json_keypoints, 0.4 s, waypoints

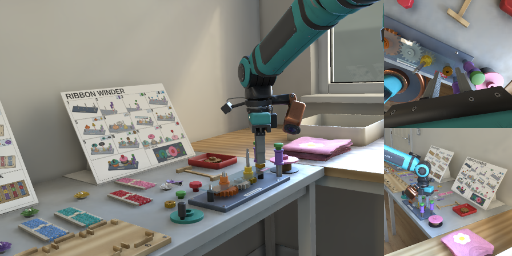R 571 -296 71, 0 0 -100, 68 -74 0, 35. Camera -60 538 311, 72 -68 -15, -69 -72 -6
{"arm": {"points": [571.3, -296.1, 191.4, 552.5, -275.6, 71.4, 590.0, -316.2, 71.3]}}

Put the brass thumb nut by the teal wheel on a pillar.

{"arm": {"points": [576.6, -267.0, 256.8, 553.5, -251.4, 136.9, 599.4, -282.2, 136.7]}}
